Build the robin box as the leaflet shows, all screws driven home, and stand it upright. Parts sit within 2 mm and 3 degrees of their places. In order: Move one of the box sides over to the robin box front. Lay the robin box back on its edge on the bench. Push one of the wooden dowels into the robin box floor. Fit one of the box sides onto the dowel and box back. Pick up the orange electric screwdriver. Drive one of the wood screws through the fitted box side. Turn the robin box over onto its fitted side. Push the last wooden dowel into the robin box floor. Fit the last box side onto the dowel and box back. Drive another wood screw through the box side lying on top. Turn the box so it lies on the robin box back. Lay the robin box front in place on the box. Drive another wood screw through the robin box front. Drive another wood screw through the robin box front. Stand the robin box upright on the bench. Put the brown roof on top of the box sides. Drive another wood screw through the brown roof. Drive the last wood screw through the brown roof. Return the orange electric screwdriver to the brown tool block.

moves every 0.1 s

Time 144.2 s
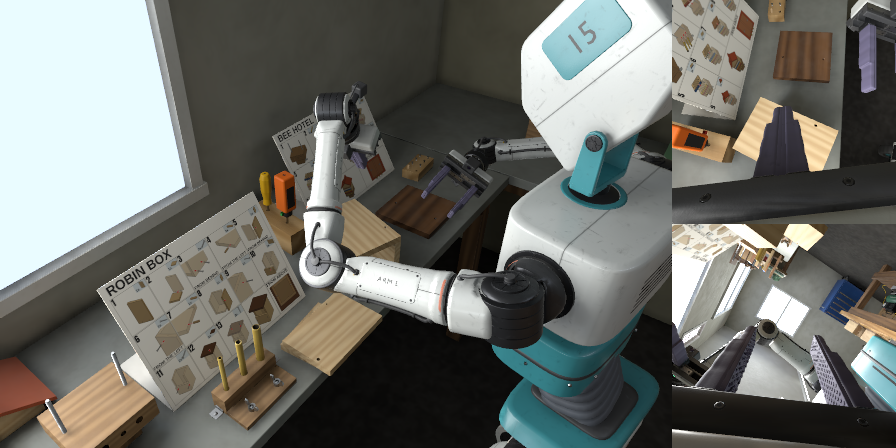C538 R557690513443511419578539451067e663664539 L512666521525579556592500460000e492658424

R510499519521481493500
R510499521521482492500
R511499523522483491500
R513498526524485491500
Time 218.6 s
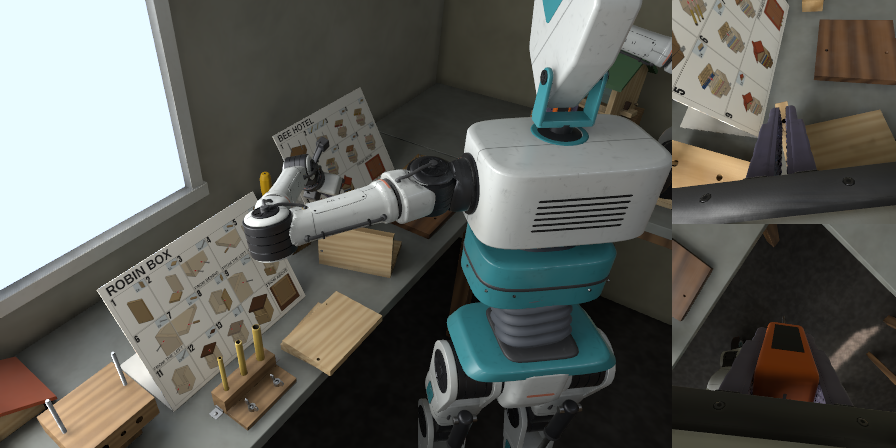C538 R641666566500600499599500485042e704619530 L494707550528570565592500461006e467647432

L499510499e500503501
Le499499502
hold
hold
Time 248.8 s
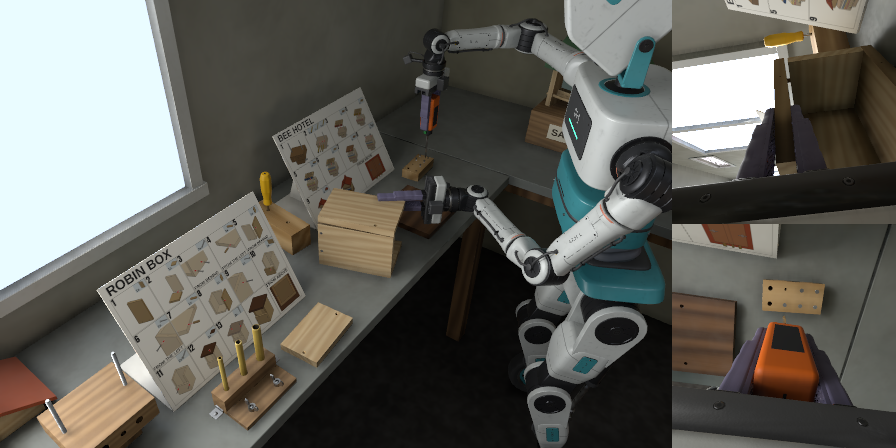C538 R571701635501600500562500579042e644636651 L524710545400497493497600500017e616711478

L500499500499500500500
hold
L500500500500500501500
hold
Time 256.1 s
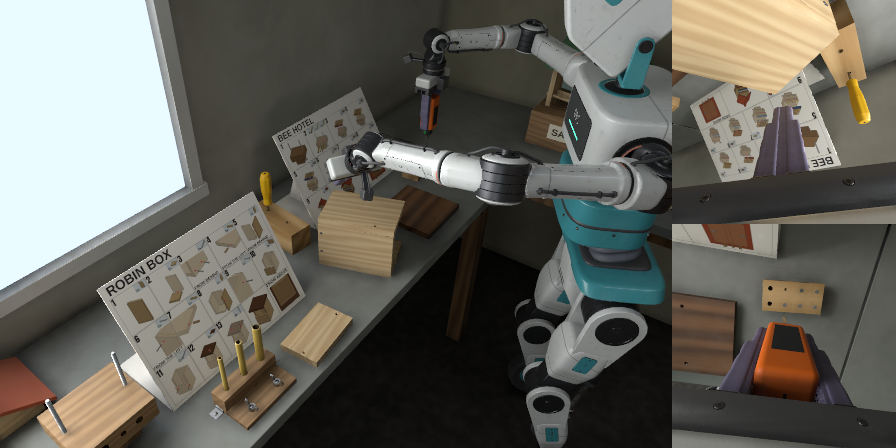C538 R571700635501600499562500579042e644636651 L498688541474571566407500463000e569629446

L513453471e514470469
L511462477e512479477
L508474485e509487485
L504488493
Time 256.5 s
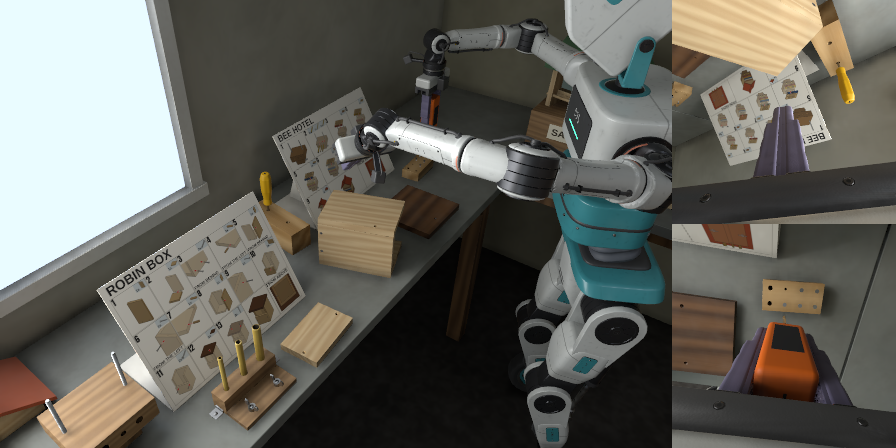C538 R571701635501600500562500579042e644636651 L502671531474571566407500463000e574619435

L501497498
L500500500
hold
R499500500
R495507503
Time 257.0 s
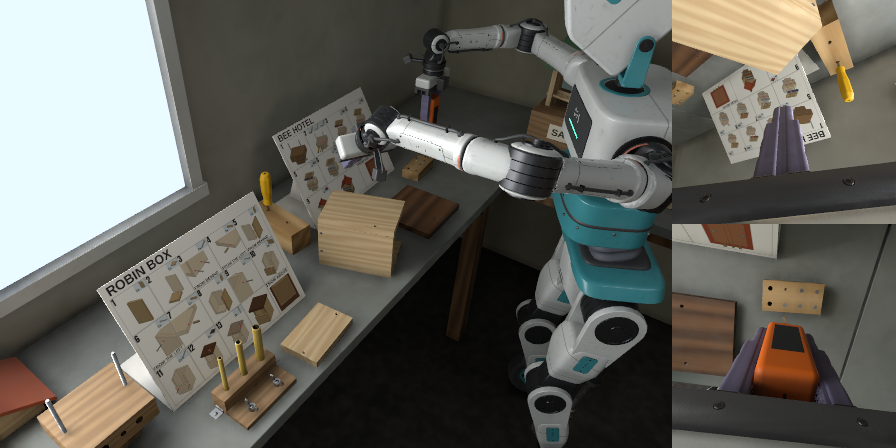C538 R571701635501600500562500579042e644636651 L502670531475571566407500464000e575618435

R492514506500500501500
R494515505
R497511502
R499505500
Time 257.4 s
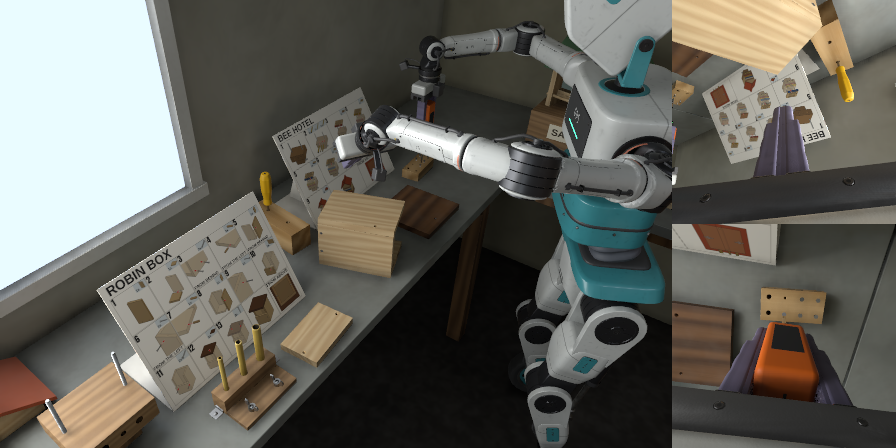C538 R568707637500600499562500579042e642638651 L502671531475571566407500464000e575618435

hold
hold
hold
R500499501
R500500501
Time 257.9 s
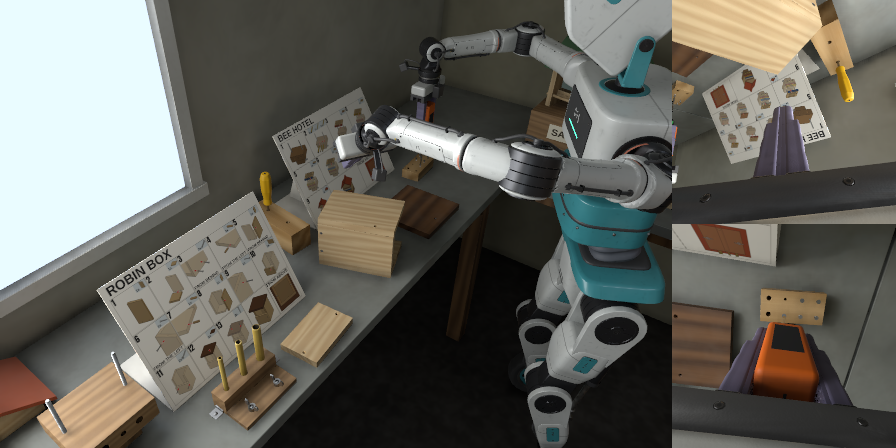C538 R568708638500600500562500579042e642638651 L502671531475571566407500464000e575618435

R500502500
R501504500
R501504500
R501505500
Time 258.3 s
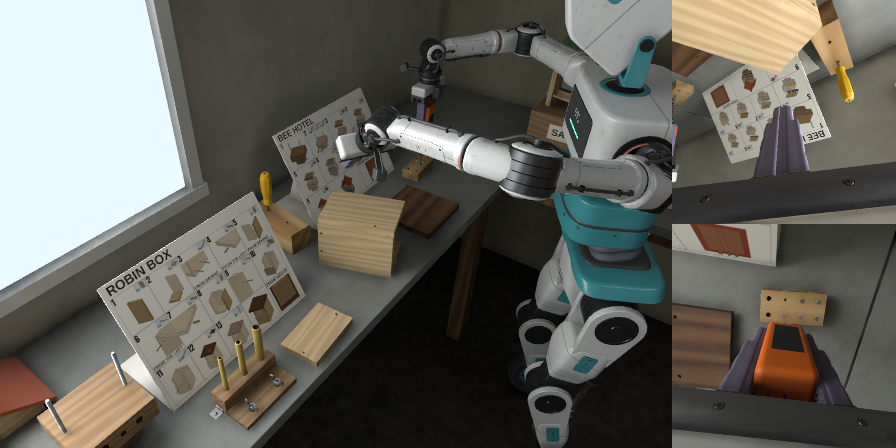C538 R568708637499600500562501579042e642638651 L503670530474571566407500464000e575618435

hold
hold
hold
hold
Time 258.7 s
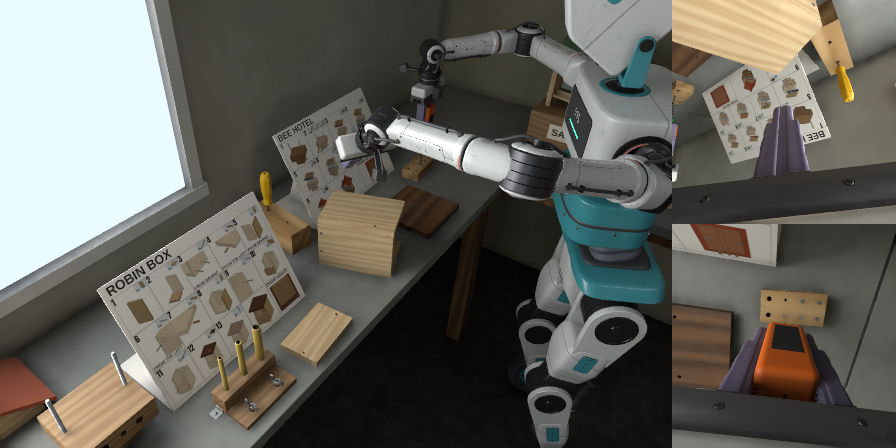C538 R568709637499600500562501579042e642638651 L502671530474571566407500464000e575618435

hold
hold
R501501501
R501499501
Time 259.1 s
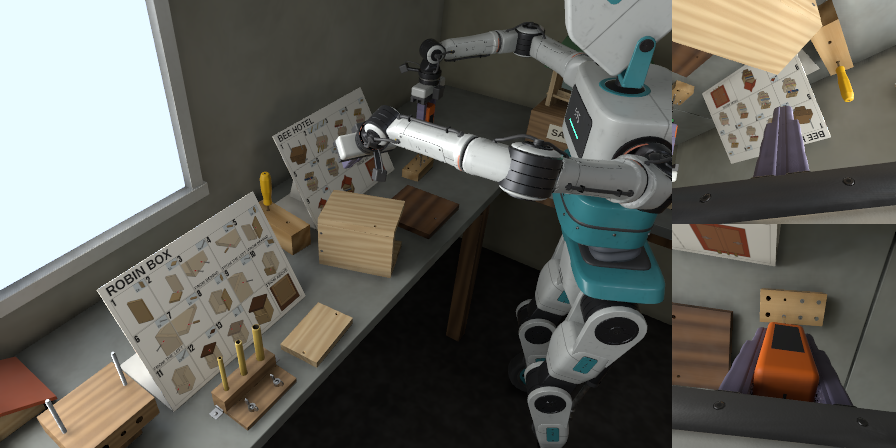C538 R568709638500600500562500579042e642638651 L502671530474571566407500464000e575618435

R500494500
R500488500
R500481499
R500478499
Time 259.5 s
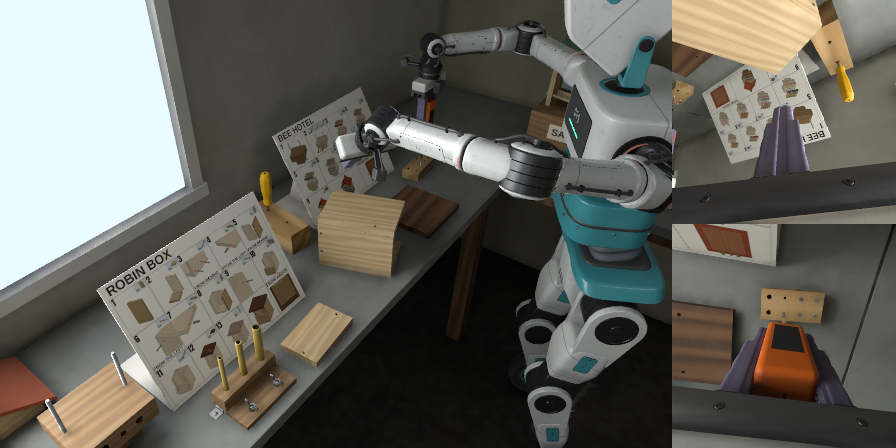C538 R568703637500600500562500579042e643637651 L502671531474571566407500464000e575618435

R501477499
R502479499
R505484496
R507489494
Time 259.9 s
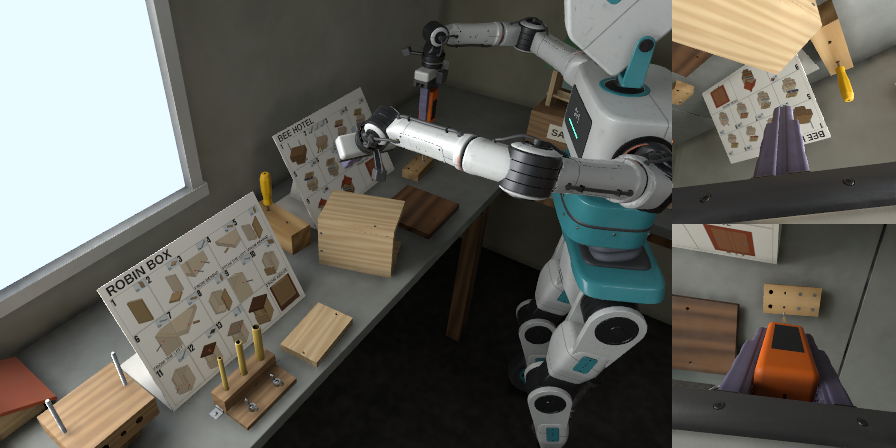C538 R570695636500600500562500579042e643635651 L502671531475571566407500464000e575618435

R505494496
hold
hold
B500500501
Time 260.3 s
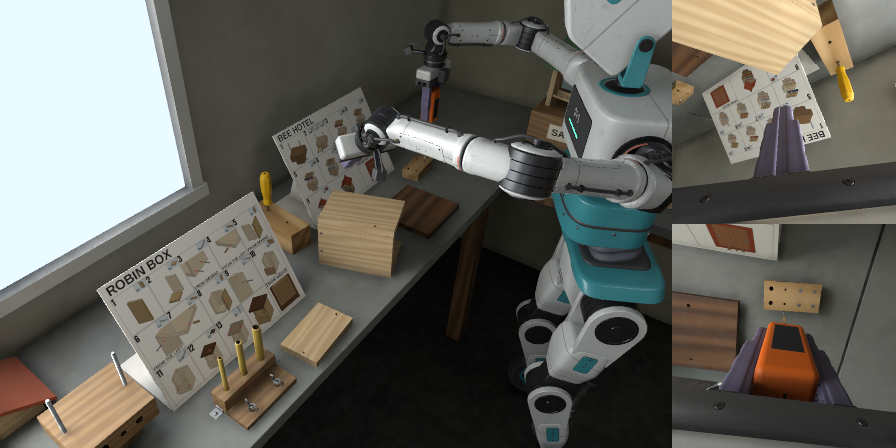C538 R571695636500600499562500579042e644635651 L502671531475571566407500464000e575618435

B500500509
B500500523
R499498499 L499500498 B500500539
R499498498 L499500497 B500500552
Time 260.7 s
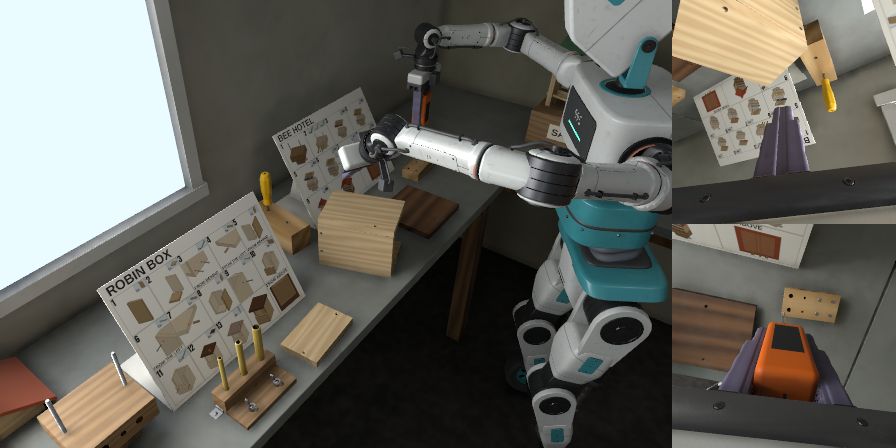C538 R560695627500600499555501584042e635635649 L502671516469571563410500455000e580618429

B500500561
R500499499 L501500499 B500500566
L501500499 B500500567
B500500563
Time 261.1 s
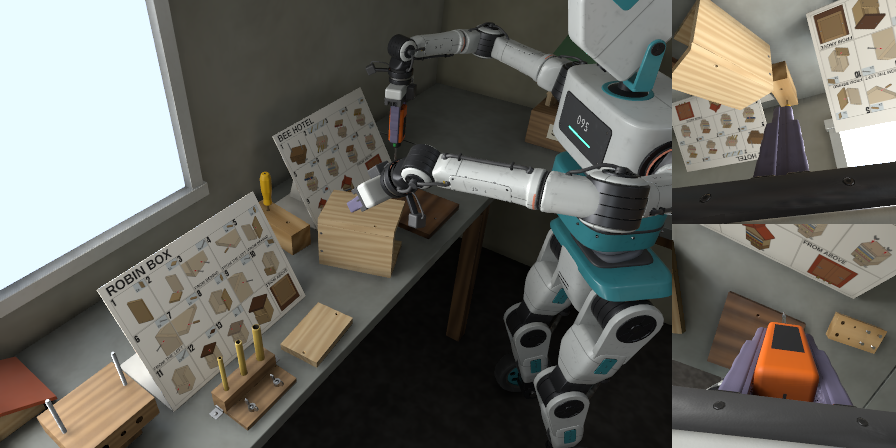C538 R540695602500600500536500593042e609635640 L505671481457571556421500438000e599618413

B500500555
B500500544
L500500502 B500500529
R500499501 B500500513
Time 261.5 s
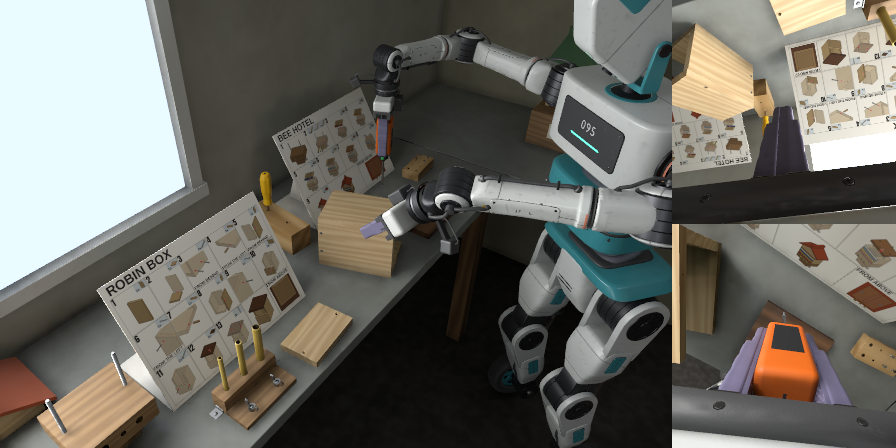C538 R531694586500600500525500597042e592635630 L510671462450571550429500429000e615618404

R501499502 L499500502
hold
hold
L501500500
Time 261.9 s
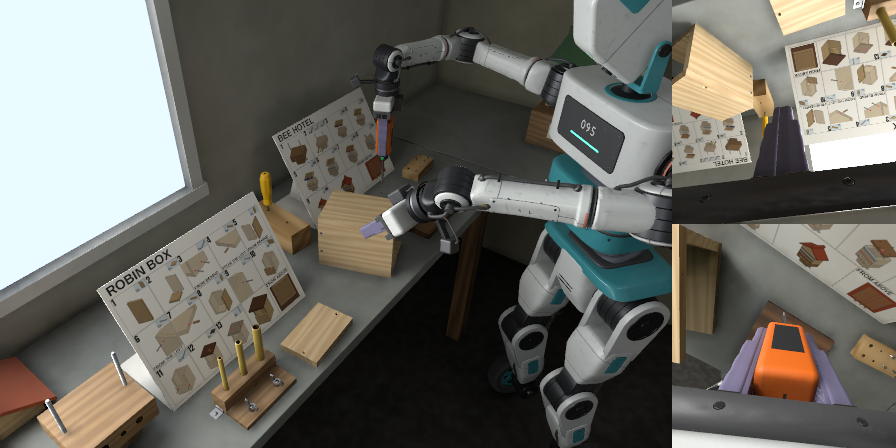C538 R531695587500600499525501597042e592635631 L510671463450571550429500429000e615618404

hold
hold
R499489493500499500500
R497479485
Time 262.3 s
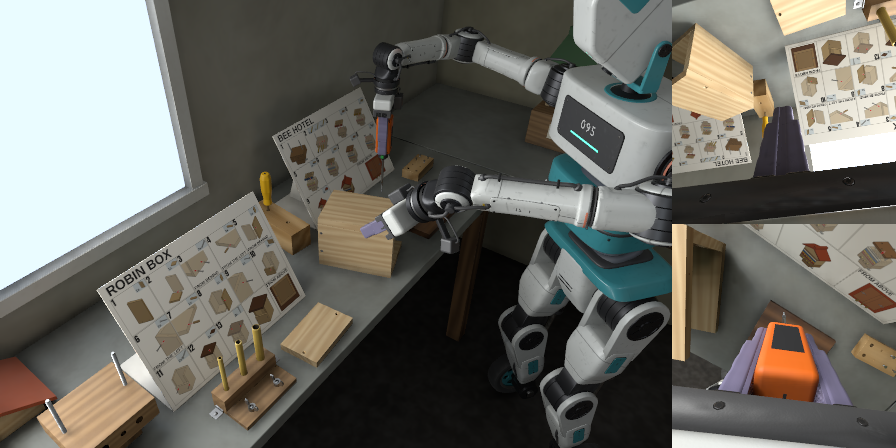C538 R530691585500600499524501597042e591635630 L510671463450571550429500429000e615618404

R496470474500498500500
R497465466500498500500
R498464460500498500500
R499466457500498500500
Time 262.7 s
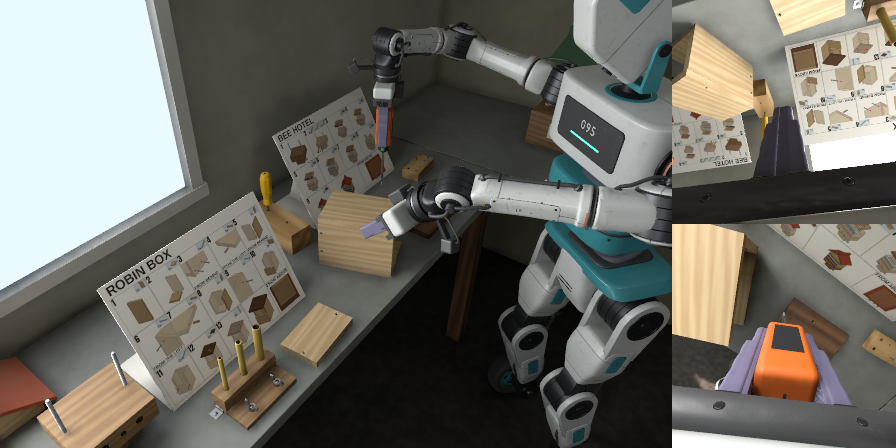C538 R529677569500600499521500598042e583629621 L510671463450571550429500429000e615618404

R499469454500498500500
R499472452500498500500
R498476451500498500500e486477462
R498478450500498500500e489474459
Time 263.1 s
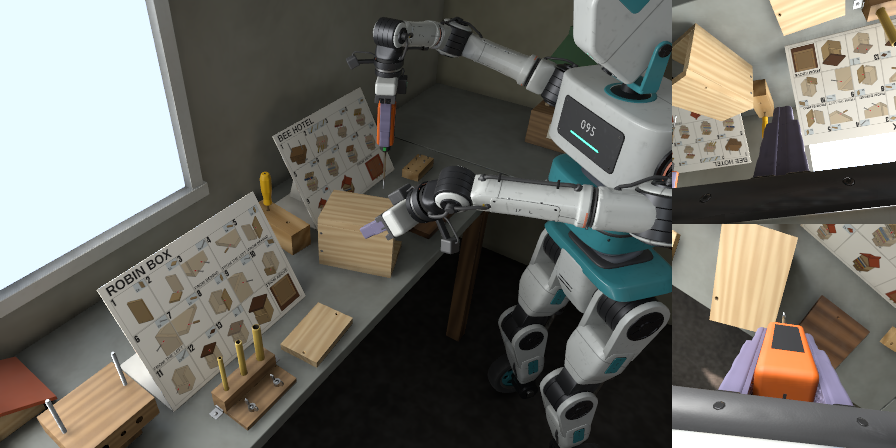C538 R528665548501600500518500598042e575620605 L510671463450571550429500429000e615618404

R497483449e490481457
R495489447500498501500e491488454
R493496449
R493502452500498500500
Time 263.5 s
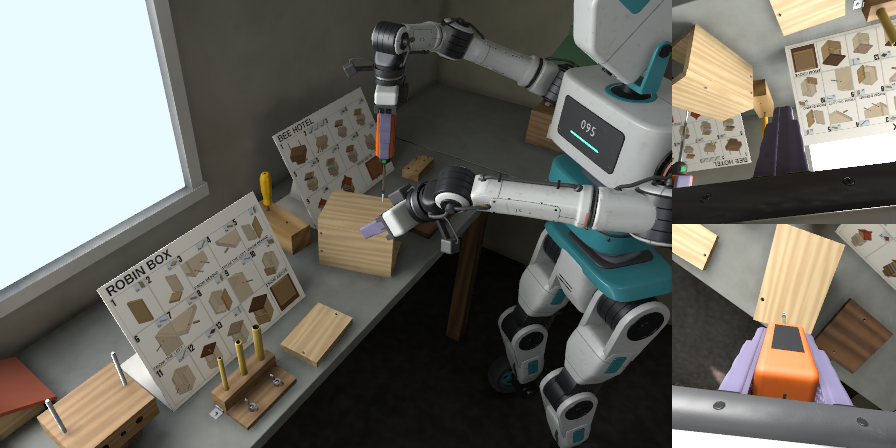C538 R525662525501600501516499599042e570614584 L510671463450571550429500429000e615618404

R493507463
R494508476499499501500
R497504490
R499501498
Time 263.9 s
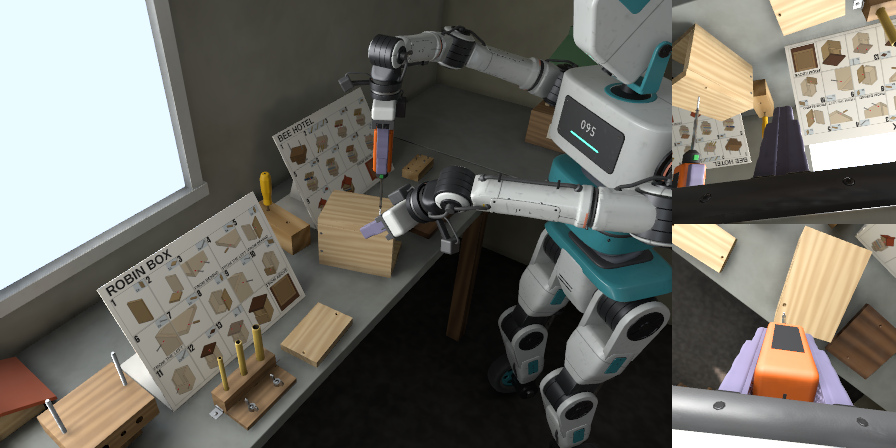C538 R523665516500600500514500599042e569615572 L510671463450571550429500429000e615618404

hold
hold
R496505501
R492511501
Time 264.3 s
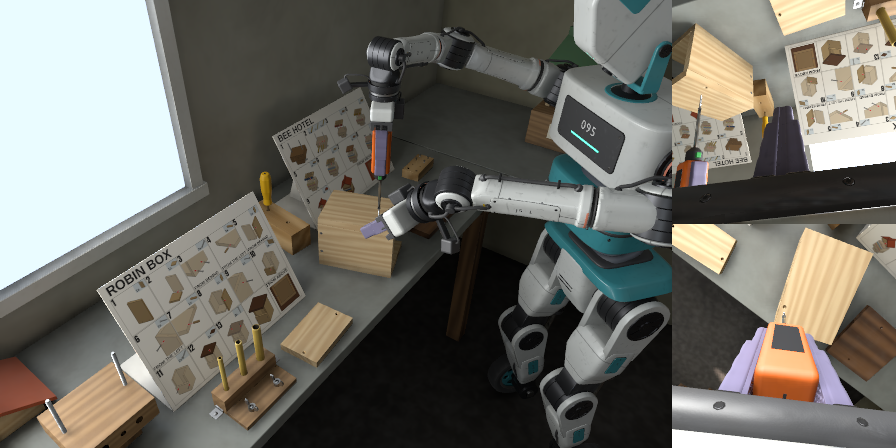C538 R522667516500600500514500599042e568616572 L510671463450571550429500429000e615618404

R494512501
R498508500
R500503500
R500500500
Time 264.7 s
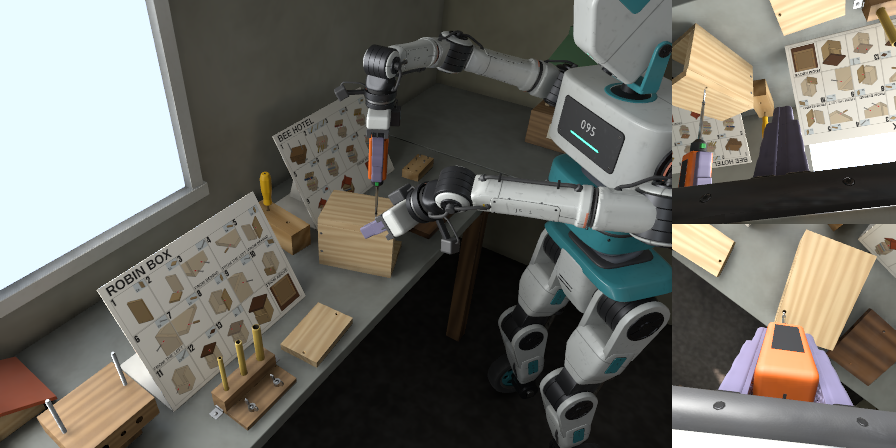C538 R520670516500600500514500599042e568618572 L510671463450571550429500429000e615618404

hold
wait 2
R501501500
R500504501
R500505501
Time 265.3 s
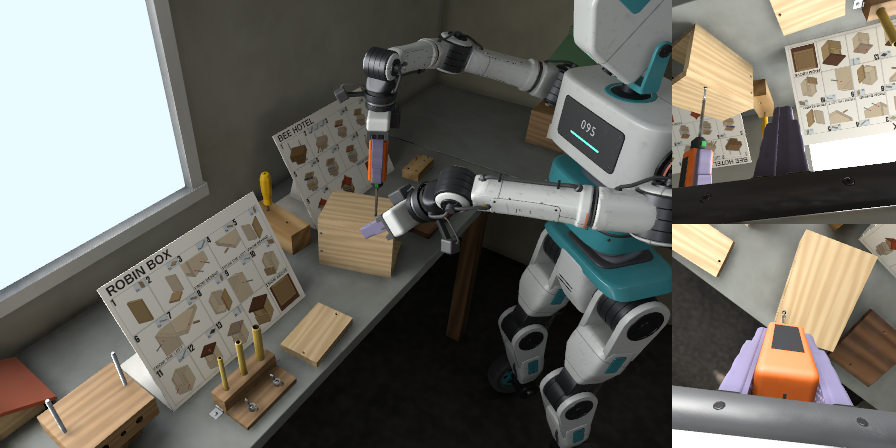C538 R520671516500600500514500599042e568619572 L510671463450571550429500429000e615618404

R500504500
R500504500
R501505500
R501505500
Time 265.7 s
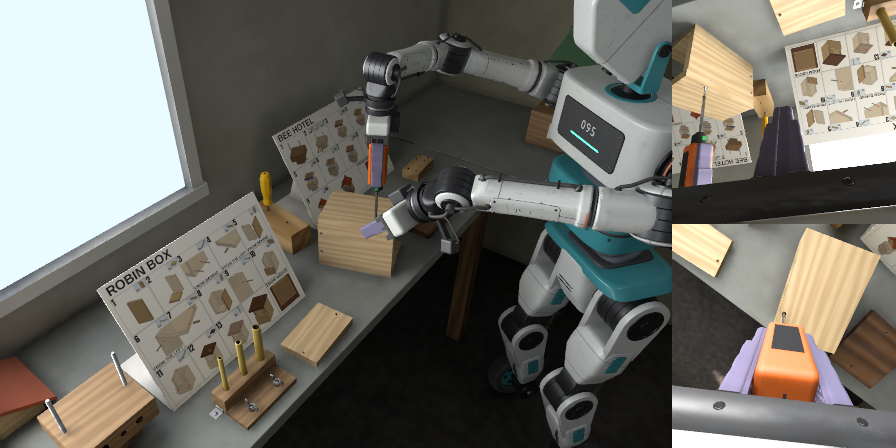C538 R520674516500600500514500599042e567620573 L510671463450571550429500429000e615618404

R500504500
R500504500
R500504500
hold
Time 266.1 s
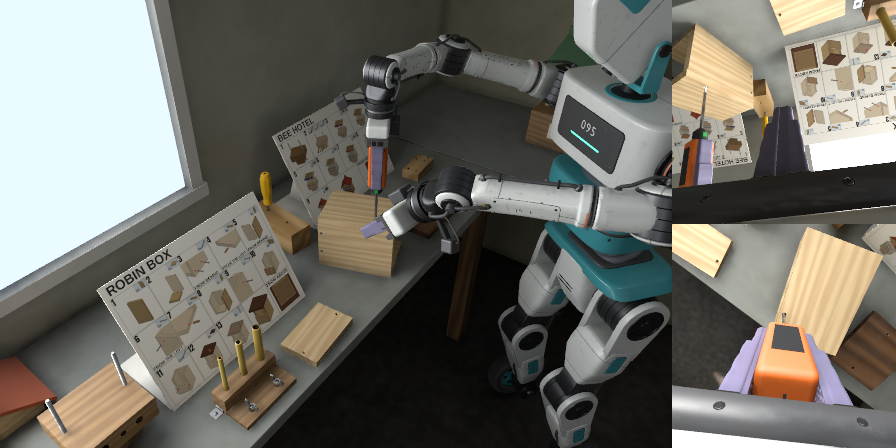C538 R520675516500600500514500599042e567621574 L510671463450571550429500429000e615618404

hold
R500502500
R500504500
R500506500
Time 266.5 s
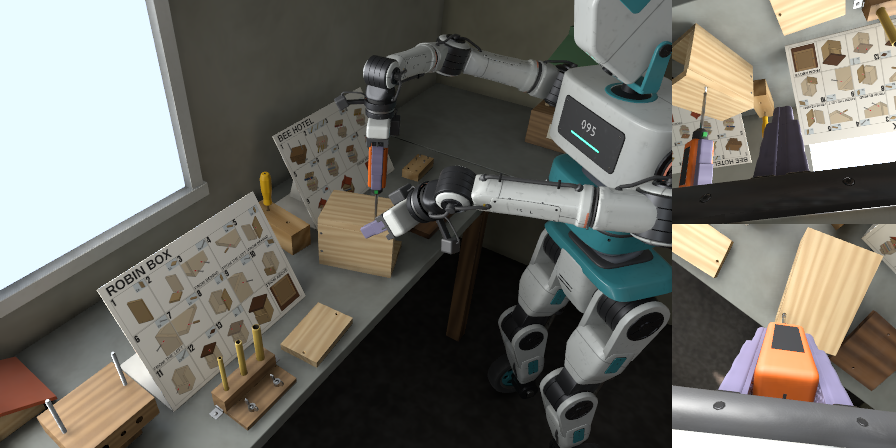C538 R520675516500600500514500599042e567621574 L511671463450571550429500429000e615618404

R500508501
R500510501
hold
R500511501
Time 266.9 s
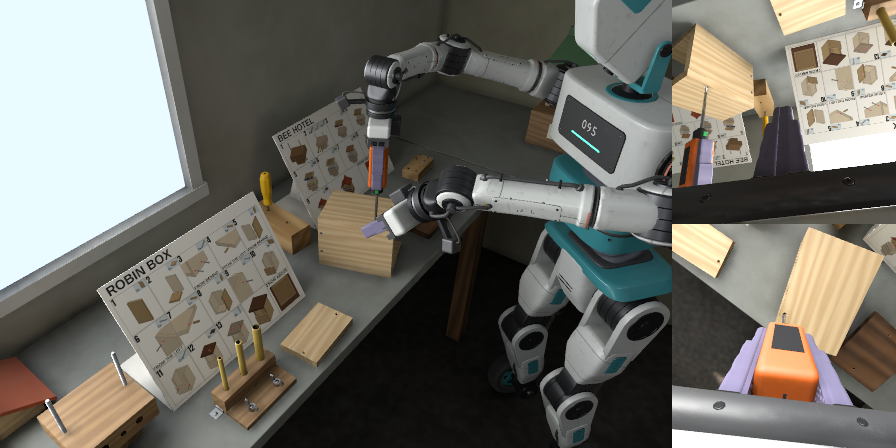C538 R521675516499600499514501599042e567621574 L511670463450571550429500429000e615618404

hold
hold
hold
R499512501
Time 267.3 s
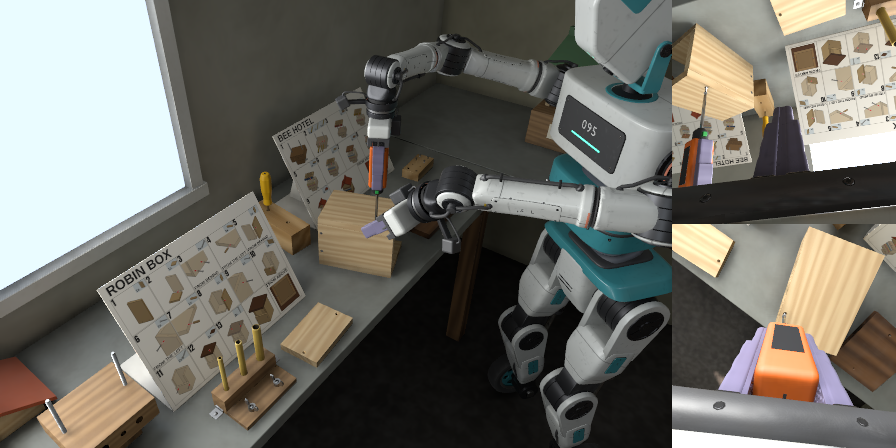C538 R521676516500600499514501599042e567621574 L511670463450571550429500429000e615618404

hold
hold
hold
hold
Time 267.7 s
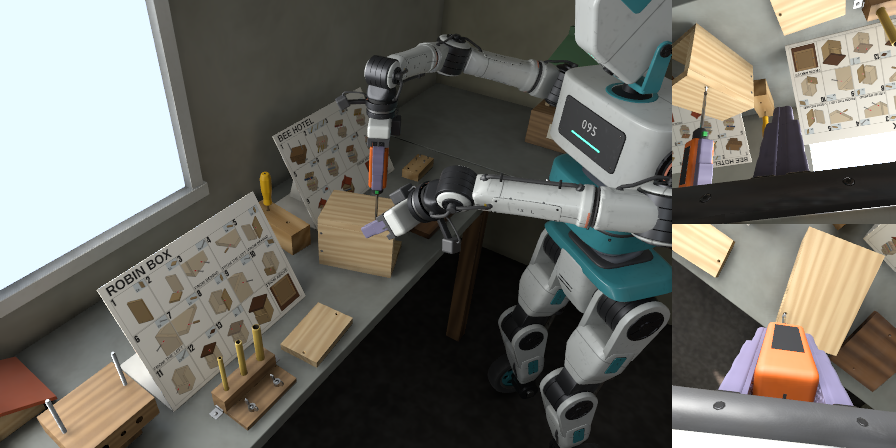C538 R521676516500600499514501599042e567621574 L511670463450571550429500429000e615618404

hold
hold
hold
hold
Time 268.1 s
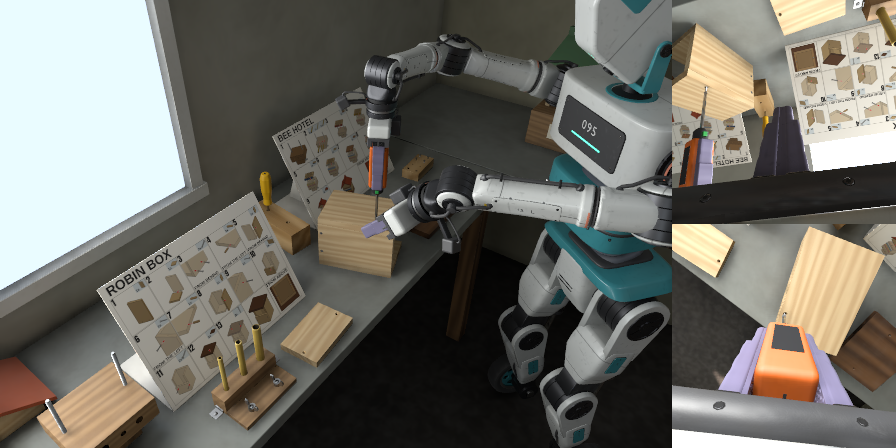C538 R521676516500600499514501599042e567621574 L511670463450571550429500429000e615618404

hold
R499513502
hold
hold
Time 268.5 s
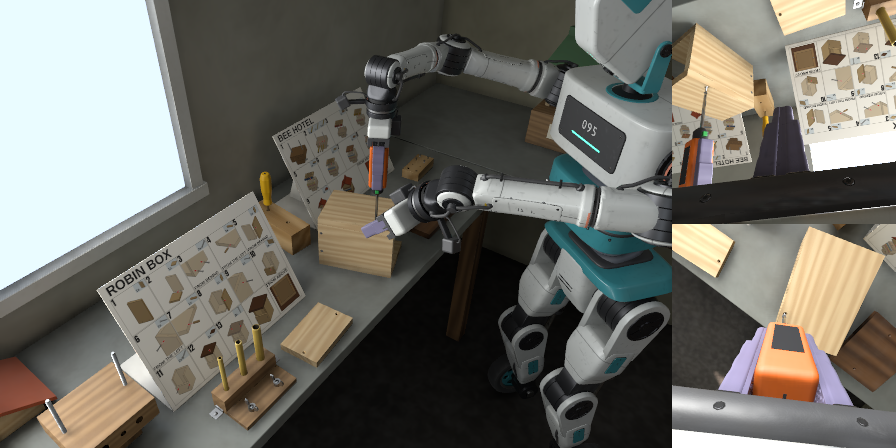C538 R521676516500600499514501599042e567621574 L511670463450571550429500429000e615618404

hold
hold
hold
hold
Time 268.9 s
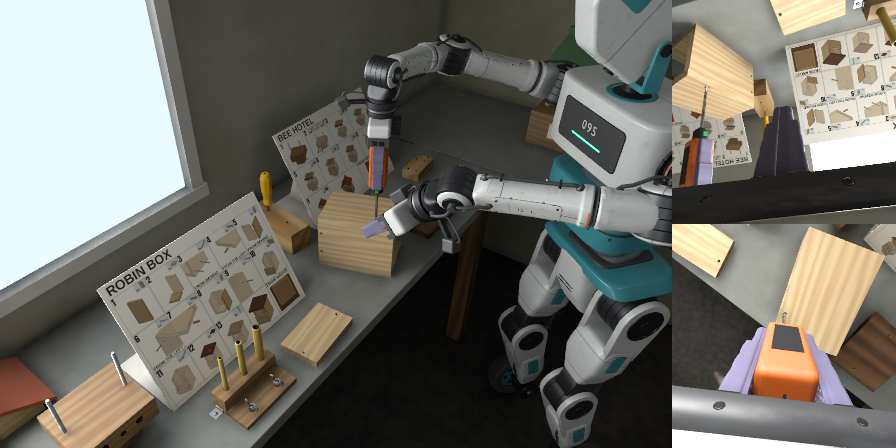C538 R521676516500600499514501599042e567621574 L511670463450571550429500429000e615618404

hold
hold
hold
hold
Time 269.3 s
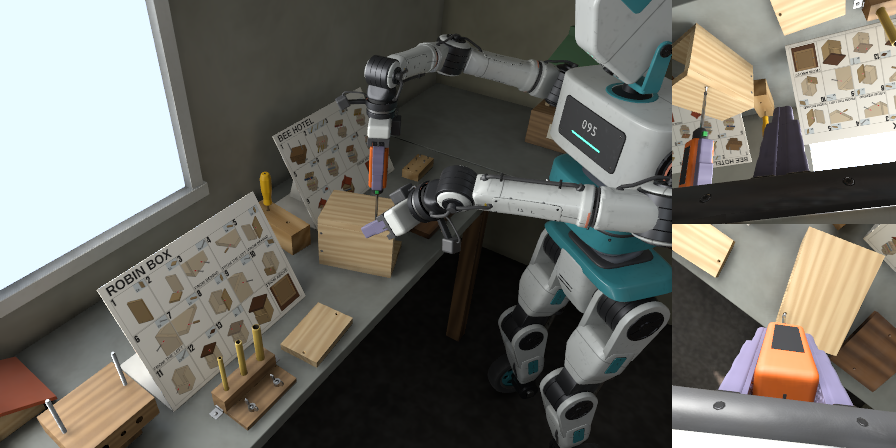C538 R521676516500600499514501599042e567621574 L511670463450571550429500429000e615618404

hold
hold
hold
hold
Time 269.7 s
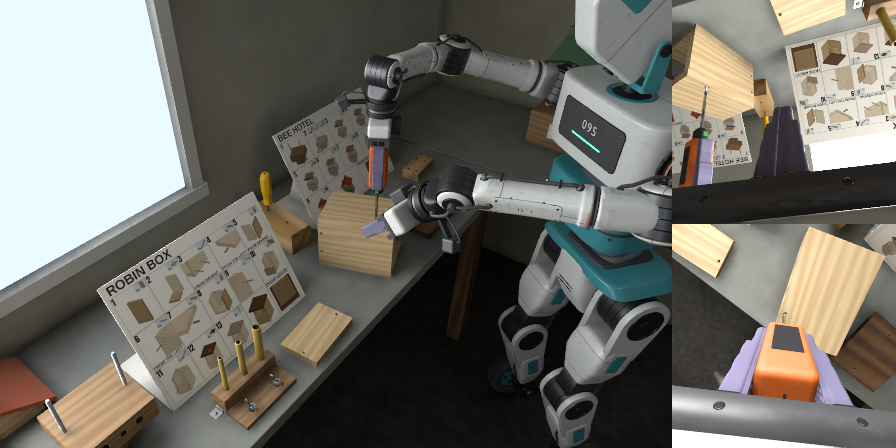C538 R521676516500600499514501599042e567621574 L511670463450571550429500429000e615618404

hold
hold
hold
hold
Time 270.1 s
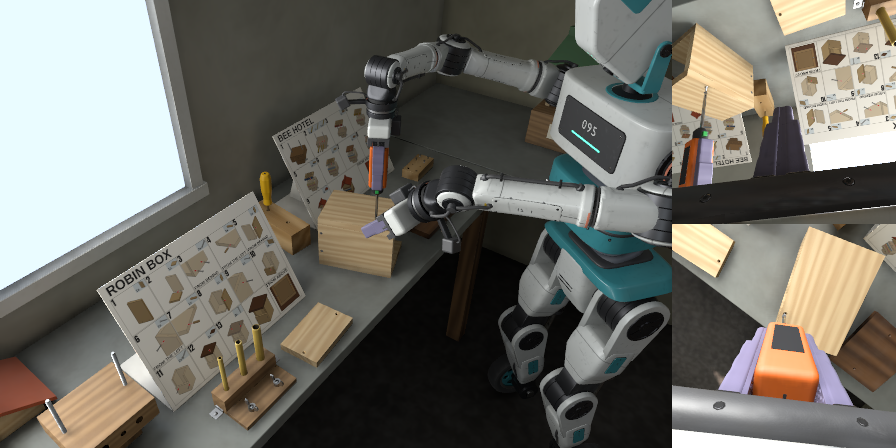C538 R521676516500600499514501599042e567621574 L511670463450571550429500429000e615618404

hold
R499513502
hold
R498513503
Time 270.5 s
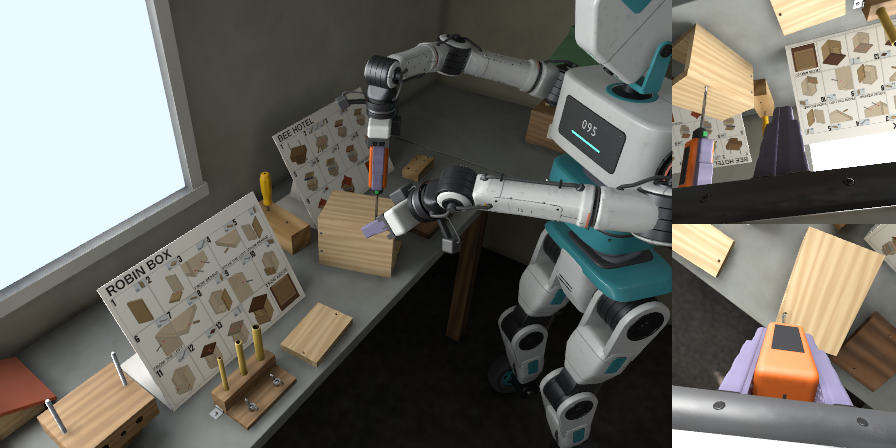C538 R521676516500600499514502599042e567621574 L511670463450571550429500429000e615618404

hold
hold
R499512503
hold
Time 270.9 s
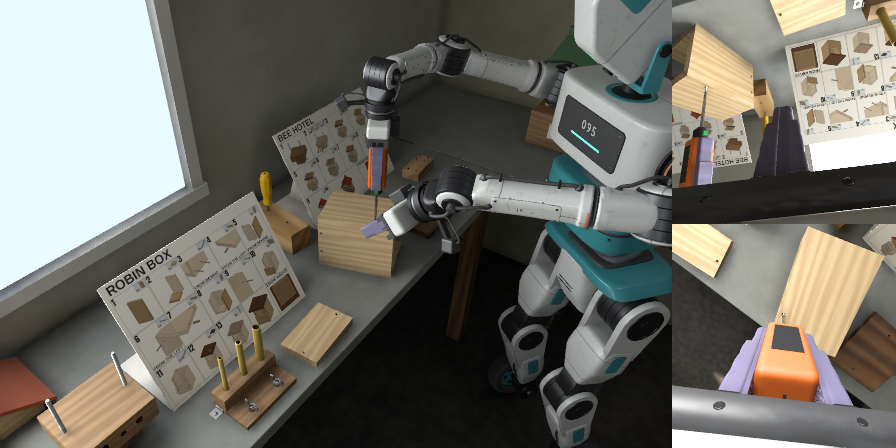C538 R520676516500600499514501599042e567621575 L511670463450571550429500429000e615618404

hold
hold
hold
R499509502
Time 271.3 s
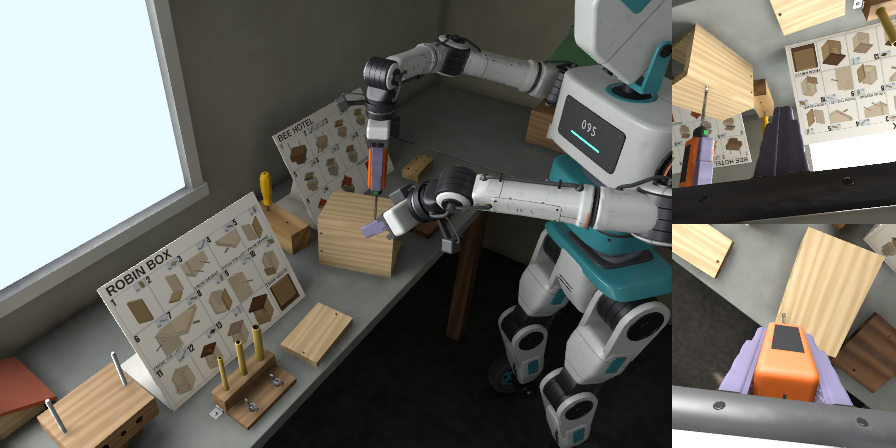C538 R520677516500600499514501599042e567621575 L511670463450571550429500429000e615618404

R499510502
R498511501
hold
R499511500
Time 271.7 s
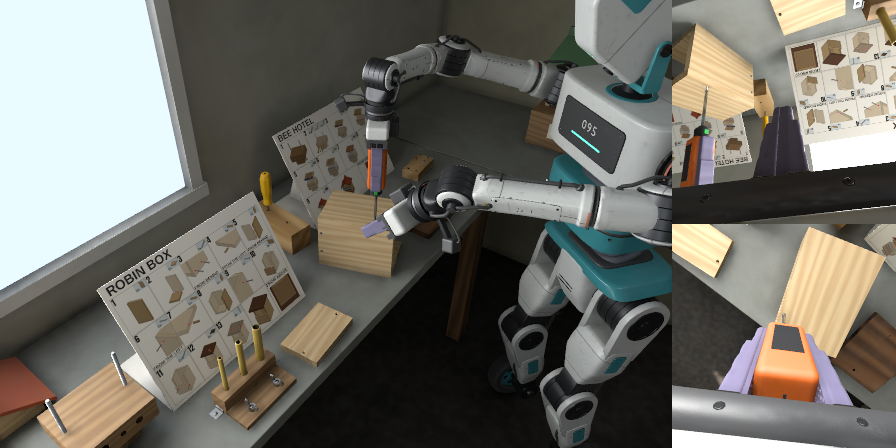C538 R520677516500600499514501599042e567622574 L511670463450571550429500429000e615618404

R500512500
hold
R501512501501501499500
hold
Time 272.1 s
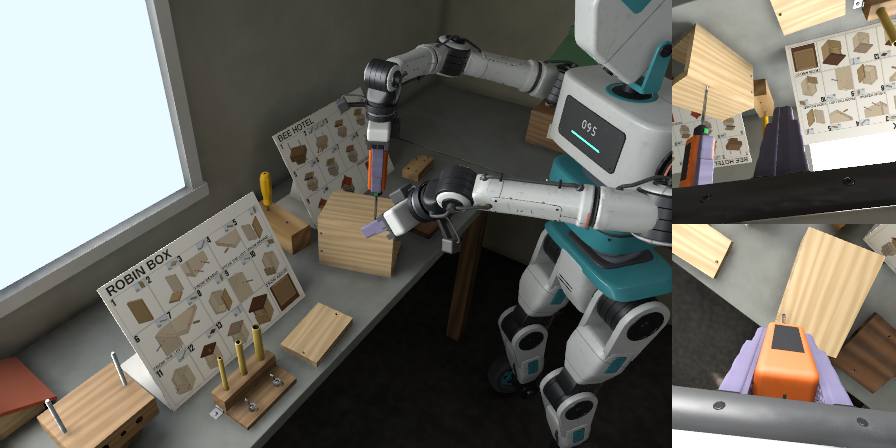C538 R520677516499600499514501599042e567622574 L511670463450571550429500429000e615618404

R502512502
R502511503
R502511504
R501512504
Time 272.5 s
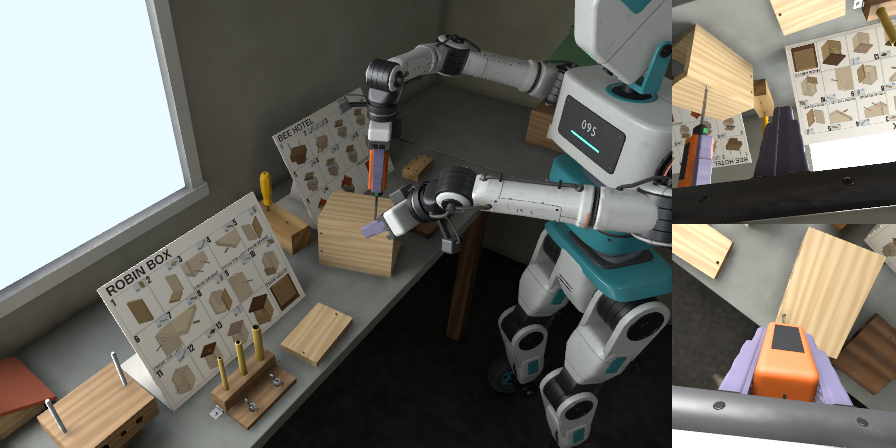C538 R521678516498600498514502599042e567622576 L511670463450571550429500429000e615618404

R501512504
R500512505
R499512505
R499512504
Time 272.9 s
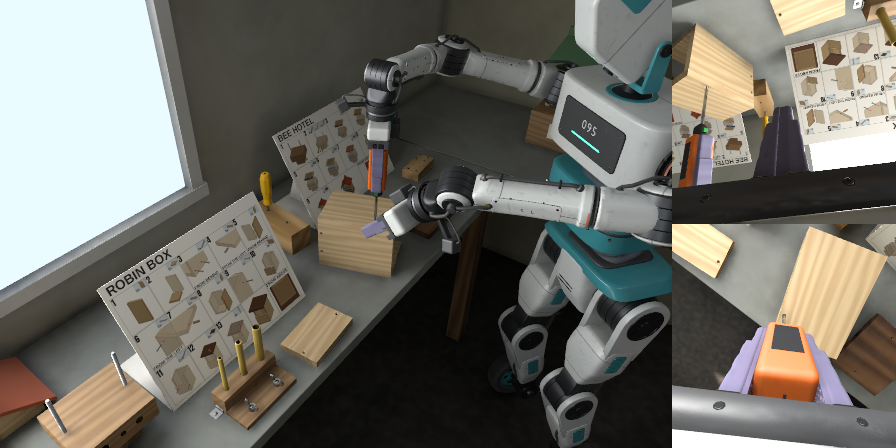C538 R520678516499600497514503599042e567622576 L511670463450571550429500429000e615618404

R499512503
R499512502
R500512502
R500512502
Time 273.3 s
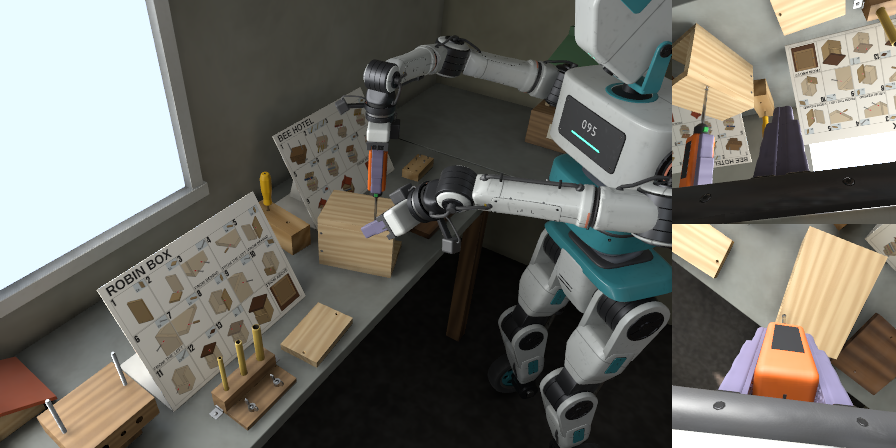C538 R520678516499600498514502599042e567622575 L511670463450571550429500429000e615618404

hold
hold
hold
hold
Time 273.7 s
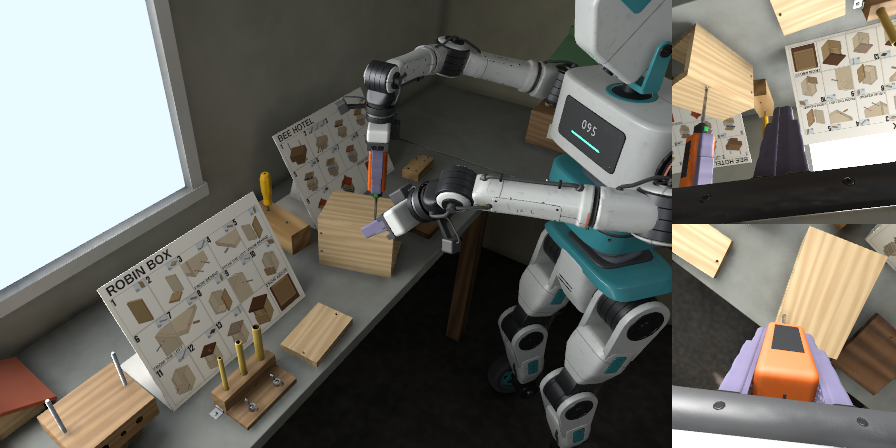C538 R520678516499600499514501599042e567622575 L511670463450571550429500429000e615618404

R500512503
R500512502
hold
R500513502
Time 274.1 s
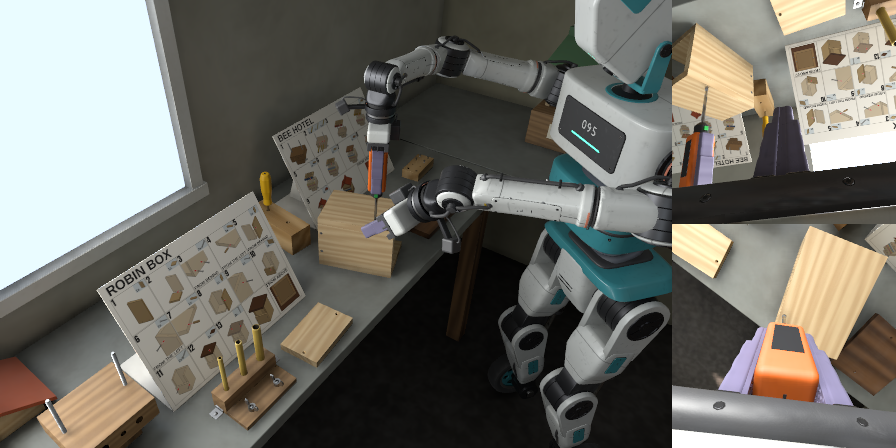C538 R520679516499600499514501599042e567622575 L511670463450571550429500429000e615618404

hold
hold
hold
hold
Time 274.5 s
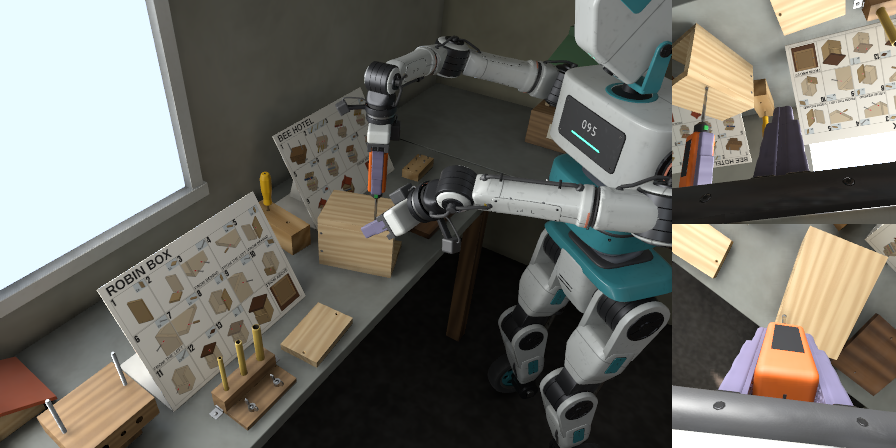C538 R520679516499600499514501599042e567622575 L511670463450571550429500429000e615618404

R500512502
R500513501
hold
hold
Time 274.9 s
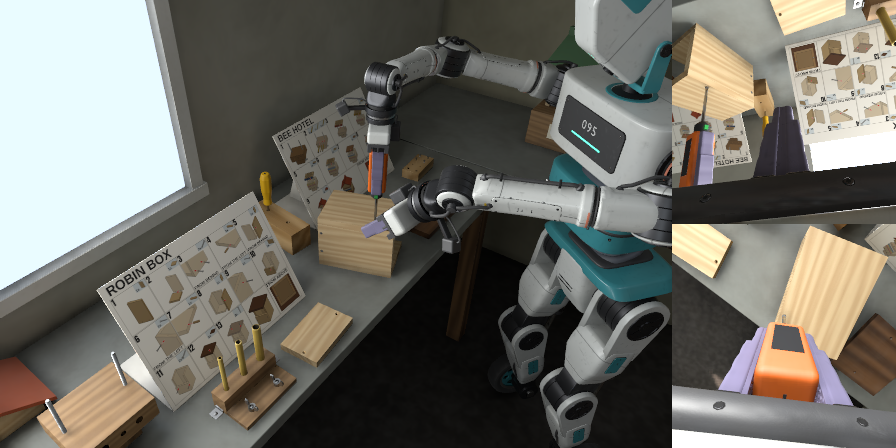C538 R520679516499600499514501599042e567623575 L511670463450571550429500429000e615618404

hold
hold
R500513501
hold
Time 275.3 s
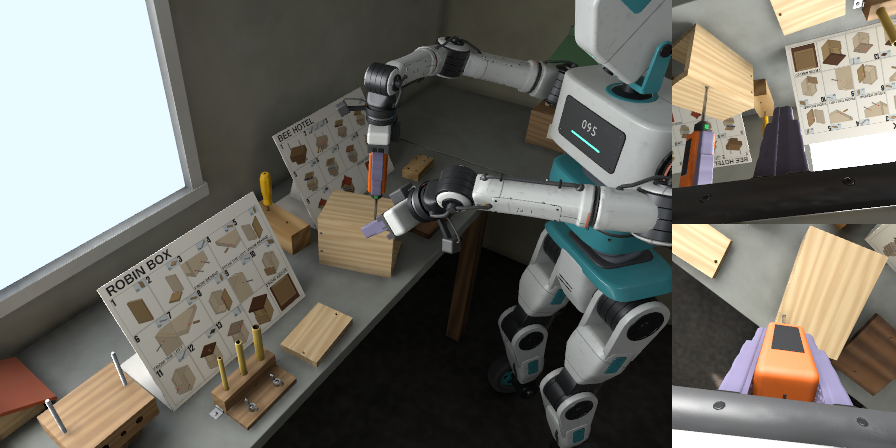C538 R520679516499600500514501599042e567623574 L511670463450571550429500429000e615618404

hold
hold
R500512501
hold
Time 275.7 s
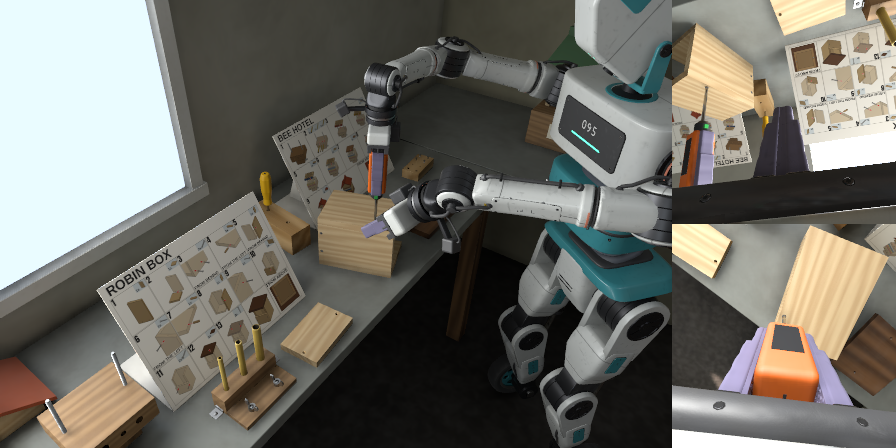C538 R520679516499600500514500599042e567623574 L511670463450571550429500429000e615618404

hold
R500512501
hold
hold
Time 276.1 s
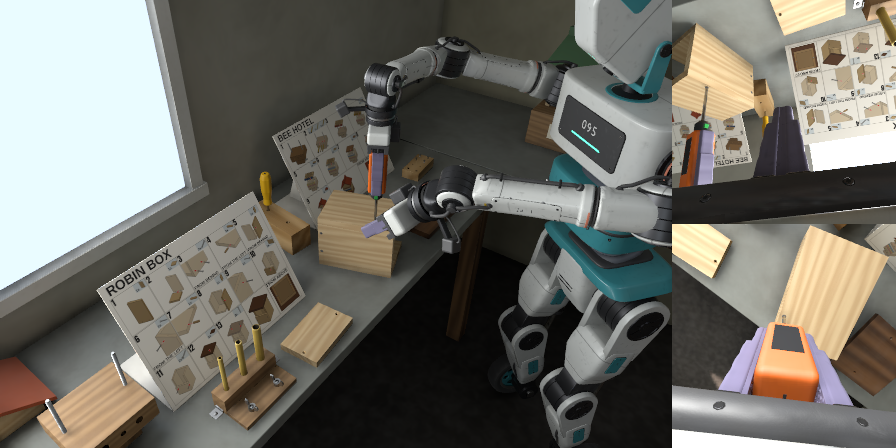C538 R520680516499600500514500599042e567623574 L511670463450571550429500429000e615618404

R500512501
hold
R500512501
hold
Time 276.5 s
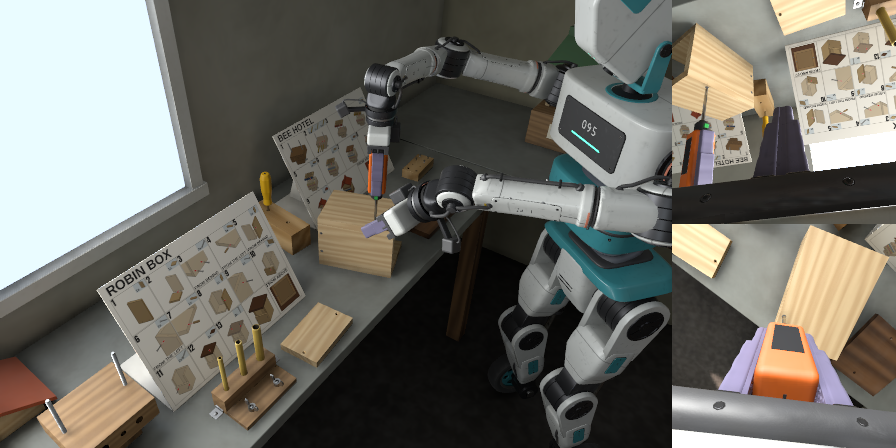C538 R520680516499600500513500599042e567623574 L511670463450571550429500429000e615618404

R500512501
hold
R500512501
hold
